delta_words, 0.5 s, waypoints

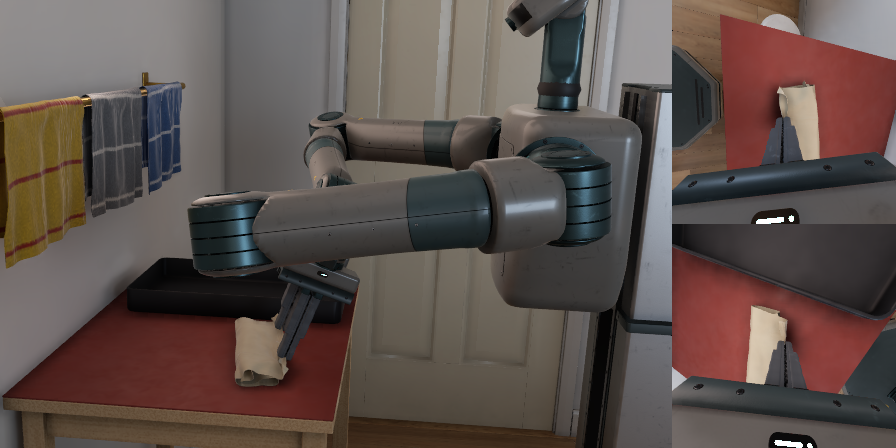R -82 504 1330, -36 93 -5, 93 36 12, 2. L -67 503 1196, -36 93 -5, -92 -36 -12, 1. Base. Camera 539, 1 23 97, 100 -3 0

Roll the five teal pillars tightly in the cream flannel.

R left 7 down 13 near 1 tipaway 1 tipright 9 close 1 L left 6 down 13 near 1 tipaway 2 tipright 10 open 1
